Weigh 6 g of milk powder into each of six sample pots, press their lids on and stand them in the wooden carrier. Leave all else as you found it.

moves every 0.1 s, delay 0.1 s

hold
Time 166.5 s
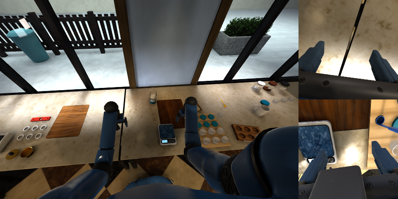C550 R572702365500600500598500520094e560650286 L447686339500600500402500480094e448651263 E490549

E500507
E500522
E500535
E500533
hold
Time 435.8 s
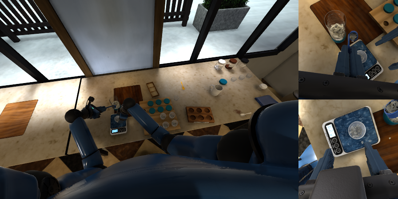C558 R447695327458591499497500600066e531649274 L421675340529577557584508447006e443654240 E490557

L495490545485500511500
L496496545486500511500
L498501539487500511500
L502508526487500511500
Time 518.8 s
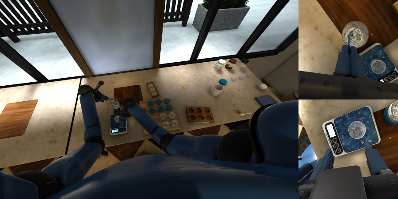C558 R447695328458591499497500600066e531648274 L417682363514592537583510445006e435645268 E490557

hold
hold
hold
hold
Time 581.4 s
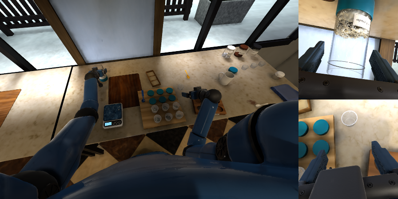C558 R574662366481574564596500528094e559654262 L395664420483550585402500480094e429625295 E490557

L503490458
L501490453500500500500
L499489452
L498489453499500500500
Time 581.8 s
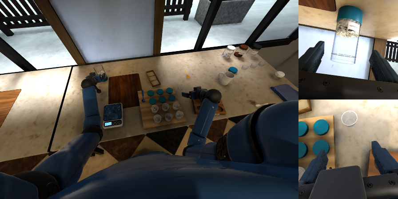C558 R574662366481574564596500528094e558654262 L397660402483550585402500480094e433640277 E490557

L498489454
L498489453
L498489453
L497489453499500500500
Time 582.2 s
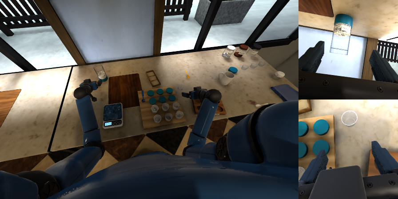C558 R574662366481574564596500528094e558654262 L397656384483551584402500480094e436648261 E490557

L497489453
L498490455
L498491457499500499500
L498492466
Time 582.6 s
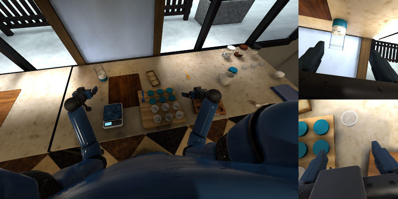C558 R574662366481574564596500528094e558654262 L396651362483552584402500480094e440653246 E490557

L499495478
L499498489
L499499497
hold
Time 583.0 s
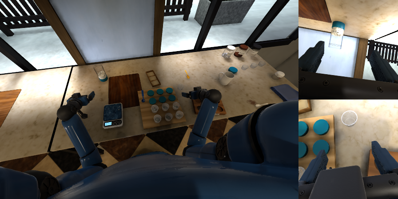C558 R574662366481574564596500528094e558654262 L396649349483553583402500480094e443654240 E490557

hold
hold
R500497500 L500497500
R500492500e500493500 L500492500e500493500
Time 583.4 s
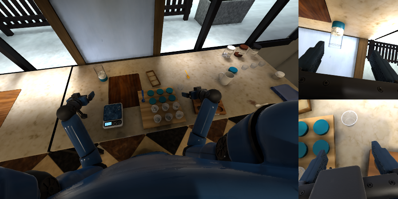C558 R574662366481574564596500528094e558654262 L396648349483553583402500480094e443654240 E490557

R500486500e500485499 L500486500e500485499
R500480500e500480500 L500480500e500480500
R500475499e501479501 L500475499e499479502
R500474499e501479502 L500473500e499479502
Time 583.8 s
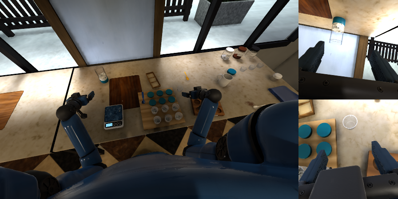C558 R574661366481574564596500528094e559655262 L396647349483553583402500480094e443655240 E490557

R500478500e500479501 L500478500e499479501
R500480500e500480500 L500481500e500480499
R500480500e500480500 L500481500e500480499
R500480500e500480500 L500480500e500480500
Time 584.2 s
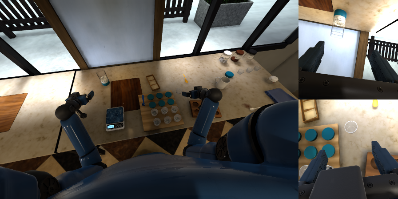C558 R574660366481574564596500528094e559655262 L396647349483553583402500480094e443655240 E490557

R500481500e500480499 L500480500e500480500
R500480500e500480500 L500479500e500480500
R500479500e500480500 L500479500e500480500
R500479500e500480500 L500480500e500480499
